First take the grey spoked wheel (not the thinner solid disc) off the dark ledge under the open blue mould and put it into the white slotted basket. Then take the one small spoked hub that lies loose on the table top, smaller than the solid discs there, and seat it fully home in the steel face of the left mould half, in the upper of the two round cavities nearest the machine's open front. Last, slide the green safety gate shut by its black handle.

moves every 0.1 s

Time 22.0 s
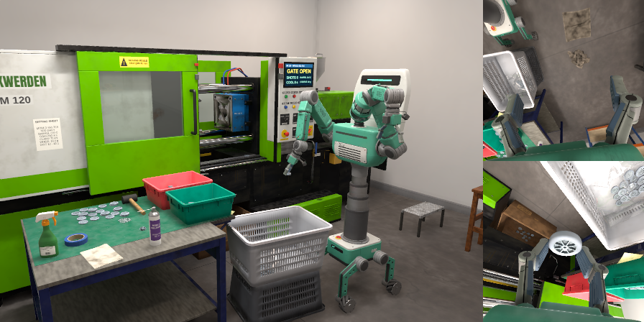C514 R581677860462591519455500411045e617549881 L683589685500600500545500411116e688539773

B499575513
B499573513
B499571512
B499568511
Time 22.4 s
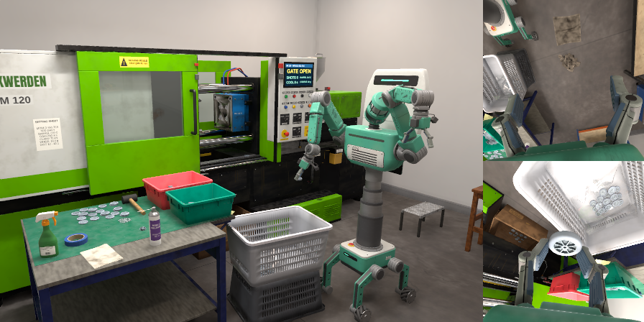C514 R595677828461591518458500409045e630549850 L703589657500600500548500412116e705539746

B499565511
B499562511
B500558510
B500553509
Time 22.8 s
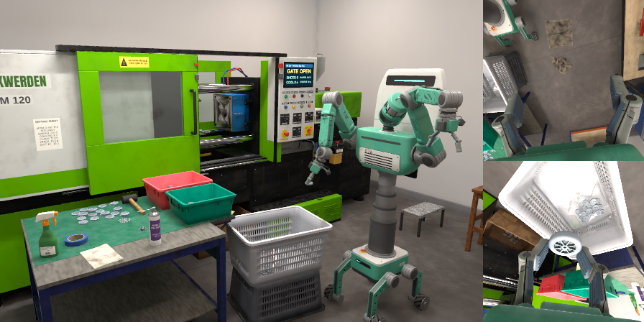C514 R607677803461590516461500408045e642549825 L721589635500600500551500414116e720539723

B500548508
B499543507
B500539506
B500534506
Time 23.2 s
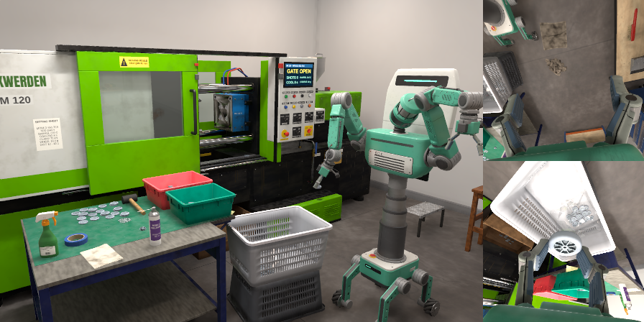C514 R616677786460591516463500407045e651549808 L733589620500600500553500415116e731539708

B500528505
B500521504
B500516503
B500510502
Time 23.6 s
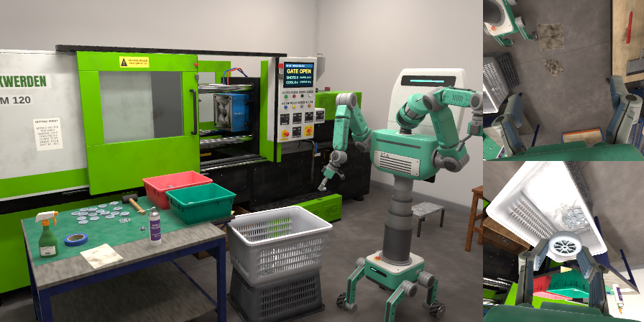C514 R620677777460591515464500407045e655549798 L739589613500600500554500416116e737539699

hold
B507501501
B521502502
B536504504
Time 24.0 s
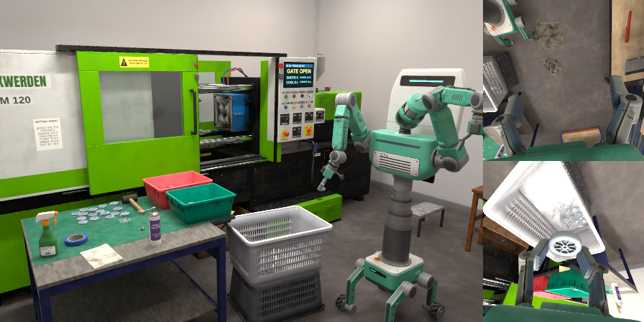C514 R617676774460591514464499407045e653549795 L737588611499600500554500416116e735539697

B548506505
B557508506
B562509507
B563508507
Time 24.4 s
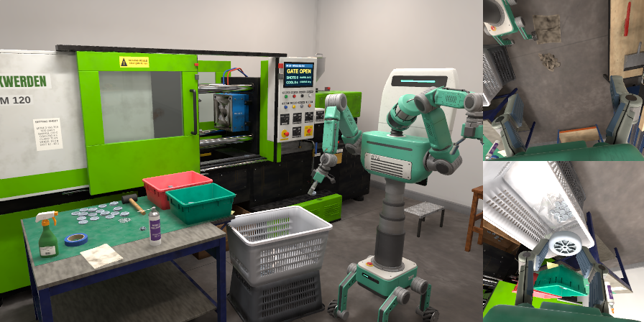C514 R598677755460591514466500406045e636549779 L721589594500600500556500417116e720539681

B558507507
B551506506
B539504504
B525502503
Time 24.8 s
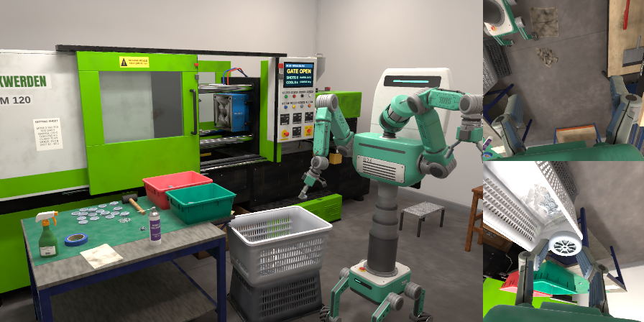C514 R583677740460591514467500406045e620549763 L708590580500600501557500418116e705539667

hold
hold
hold
hold
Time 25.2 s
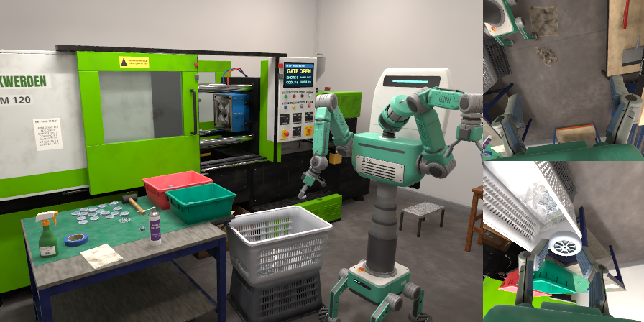C514 R583676740460591513467499405045e618549762 L709589581500600500557500418116e703538666

hold
hold
hold
hold
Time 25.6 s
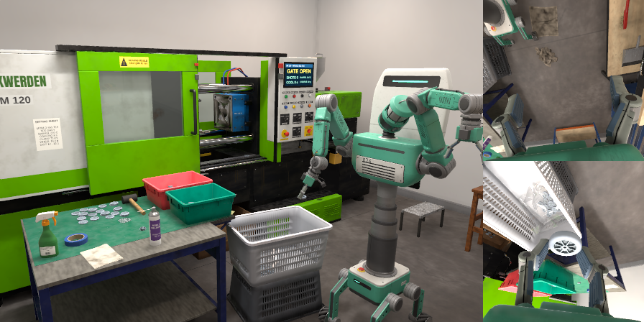C514 R583677740460591514467500405045e618549762 L708589581500600500557500418116e703539665

hold
hold
R498505510500500499500
R495512520499500497500
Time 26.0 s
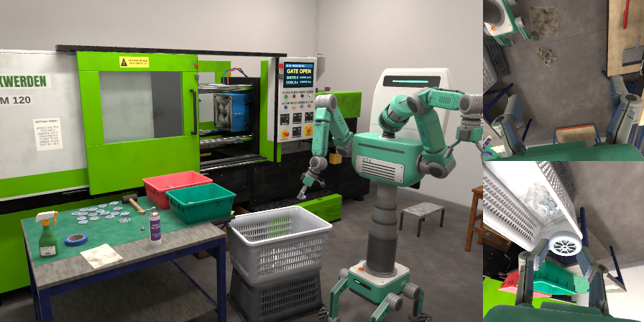C514 R582678742461591514467500405045e617549762 L708589580500600500557500418116e703539665

R491520530498499496500e481510505
R489524536498499496500e472514511
R488528542498499495500e460519524
R487530545498499494500e448525546
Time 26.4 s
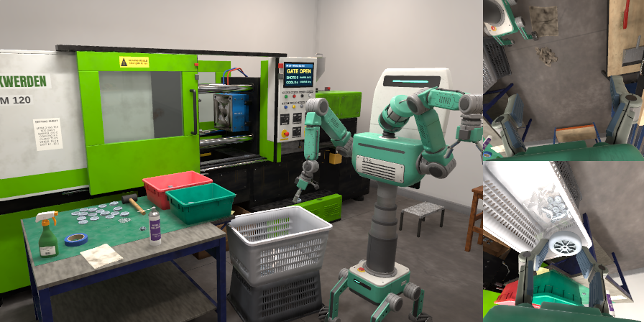C514 R578689757467594511469500405045e606554767 L708589580500600500557500418116e703538666

R486531547498499494500e445531563
R486531547498499494500e454533564
R486530547498499494500e467531553
R486530546499499494500
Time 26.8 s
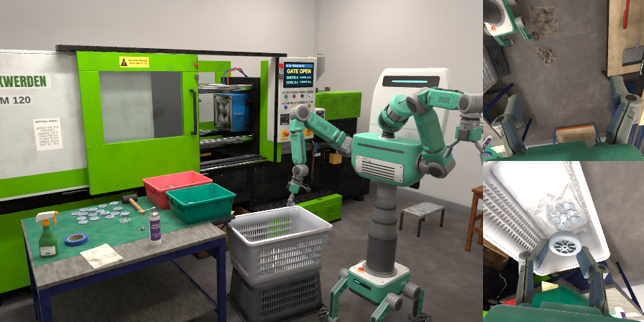C514 R572702776476597507470500405045e587567793 L708589581500600500557500418116e703539665

R487530545499499494500
R487530544499499495500
R488532544498499495500
R489534543498500495500e487530523
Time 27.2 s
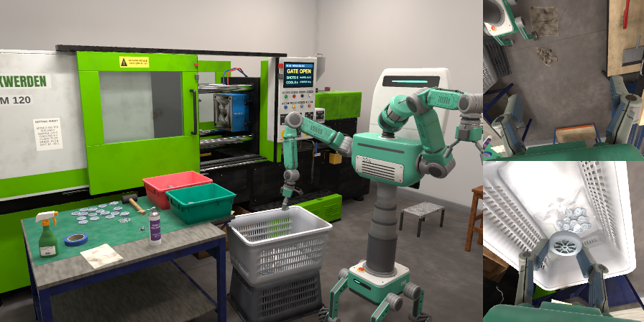C514 R566716794484599505471500404045e580578809 L708589581500600500557500418116e703539665

R490536540499500495500e488533518
R492538537499500496500e488538515
R494542534499500496500e489542518
R497545530499500497500e491545519
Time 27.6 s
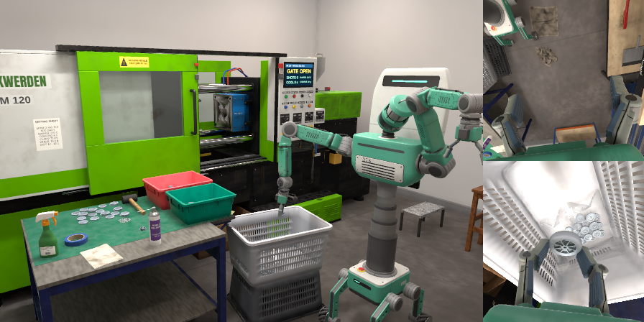C514 R563734809491600503471500404045e576593816 L708589581500600500557500418116e703538665

R499548526499501498500e493549517
R502550521499502499500e496552518
R504551516e500554521
R507552512500502500500
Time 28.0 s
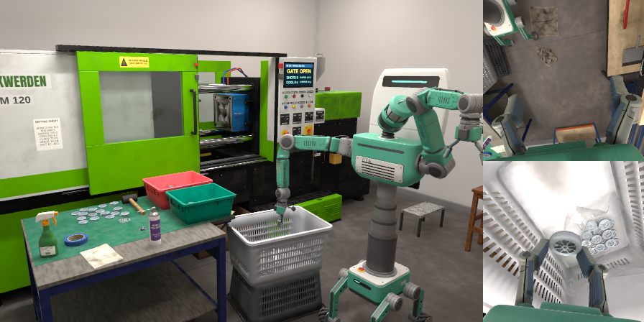C514 R564756818493600503469500405045e574615824 L708589581500600500557500418116e703539665

R509553508500503501500
R510553503500503502500
R511553501500503502500
R511552499500503502500
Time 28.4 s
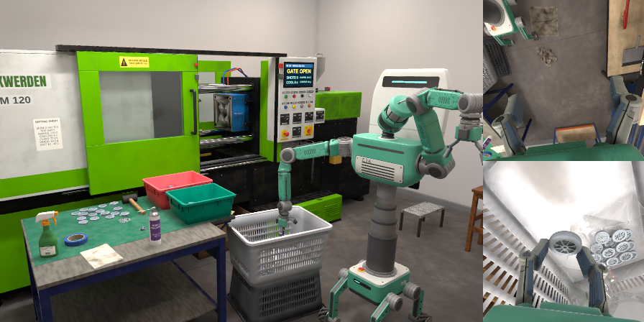C514 R567779819492600504465501406045e577638828 L708589581500600500557500418116e703539665

R512553498500503502500
R513553498500502503500
R513552498500502503500
R512551499500503502500
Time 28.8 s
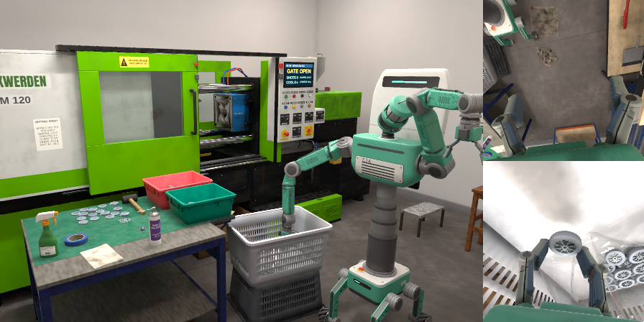C514 R572802819489599504462500408045e585661826 L708589581500600500557500418116e703539665

R509546498
R507538498500501501500
R504527498
R502519499e519525475
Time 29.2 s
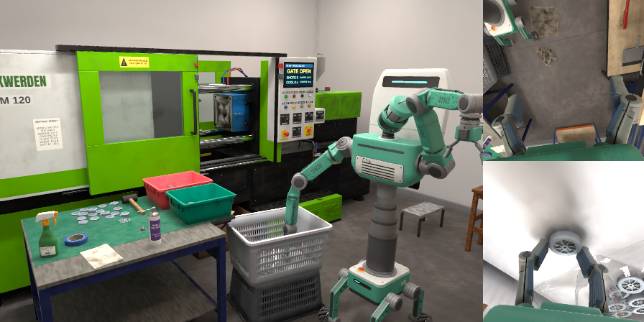C514 R575817819489599505460500408045e595678817 L708589581500600500557500418116e703539665

R500509499
hold
hold
hold
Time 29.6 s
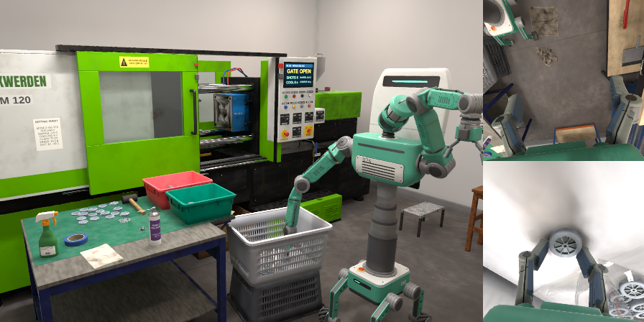C514 R574819819488599505460500408045e598682813 L708589581500600500557500418116e703539665

hold
hold
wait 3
R501498500500500500517
hold
